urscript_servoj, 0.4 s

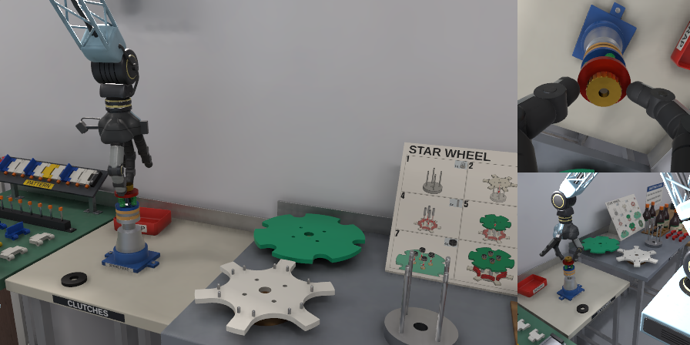R joints 6 27 12 110 -8 43 -11, 671 39 216, 1 0 -100, 93 37 1, 46, tips 0 -36 176, 30 122 159, 0 33 178, -30 123 159. Torso joints 536. Base. Camera -260 -703 595, 88 37 -29, 39 -92 1
servoj([0.1015, 0.4776, 0.2077, 1.9246, -0.1472, 0.7436, -0.1918])
rq_move(178)
set_thumb([0.000, -0.036, 0.176])
set_index([0.030, 0.122, 0.159])
set_middle([0.000, 0.033, 0.178])
set_ring([-0.030, 0.123, 0.159])
set_torso([0.536])
set_base([0.000, 0.000, 0.0000])

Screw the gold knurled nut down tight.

servoj([0.2522, 0.5010, 0.3973, 1.9246, -0.2764, 0.7597, -0.8717])
set_thumb([0.000, -0.037, 0.175])
set_index([0.030, 0.126, 0.156])
set_ring([-0.030, 0.125, 0.156])
set_base([0.000, 0.000, 0.0001])
